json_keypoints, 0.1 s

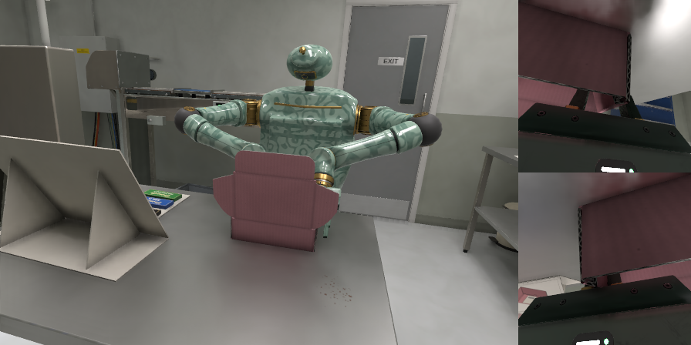R 583 -107 25, 63 1 -77, -2 100 0, 9. L 574 101 32, 65 0 -76, -2 100 -1, 46. Base. Camera 1331 143 400, -93 -24 -28, -27 96 4
{"right": {"points": [507.0, -108.8, 117.6, 583.4, -121.6, 24.9, 582.8, -92.6, 24.9]}, "left": {"points": [496.6, 100.2, 123.6, 573.5, 133.7, 31.7, 574.6, 67.7, 32.2]}, "base": [0.0, 0.0, 0.000]}

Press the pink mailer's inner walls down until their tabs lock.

{"right": {"points": [507.5, -108.7, 106.5, 584.6, -120.6, 14.3, 584.0, -93.3, 14.3]}, "left": {"points": [498.8, 99.9, 122.5, 575.8, 114.2, 30.6, 576.2, 88.2, 30.6]}}
